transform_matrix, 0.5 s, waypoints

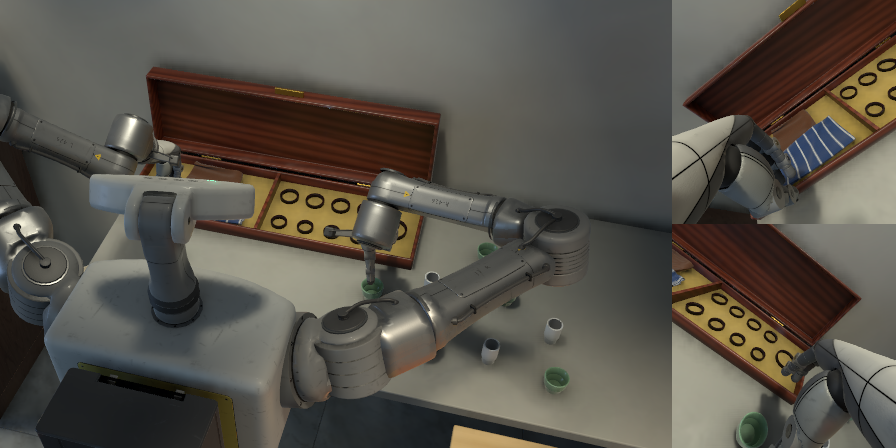R 560 -182 125, 0 0 -100, 100 1 0, 100, tips 9 -7 134, 26 109 136, 7 110 135, -11 44 71. L 610 285 163, -9 0 -100, -100 -1 9, 9, tips 17 -38 135, 24 -63 135, 6 -63 136, -11 -64 132. Base. Camera -555 -356 1382, 68 16 -72, 24 -97 2
right matrix: -0.007 1.000 -0.002 0.560 1.000 0.007 0.003 -0.182 0.003 -0.002 -1.000 0.125; gripper: 0.100; thumb: 0.009 -0.007 0.134; index: 0.026 0.109 0.136; middle: 0.007 0.110 0.135; ring: -0.011 0.044 0.071
left matrix: 0.007 -0.996 -0.090 0.610 -1.000 -0.007 -0.004 0.285 0.004 0.090 -0.996 0.163; gripper: 0.009; thumb: 0.017 -0.038 0.135; index: 0.024 -0.063 0.135; middle: 0.006 -0.063 0.136; ring: -0.011 -0.064 0.132
base: 0.000 0.000 0.000

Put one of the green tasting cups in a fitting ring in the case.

right matrix: -0.006 1.000 -0.003 0.557 1.000 0.007 0.002 -0.184 0.002 -0.003 -1.000 0.092; gripper: 0.069; thumb: 0.012 0.007 0.134; index: 0.026 0.091 0.136; middle: 0.006 0.095 0.135
left matrix: 0.007 -0.996 -0.091 0.610 -1.000 -0.007 -0.005 0.285 0.005 0.091 -0.996 0.162; thumb: 0.017 -0.039 0.135; ring: -0.012 -0.064 0.132
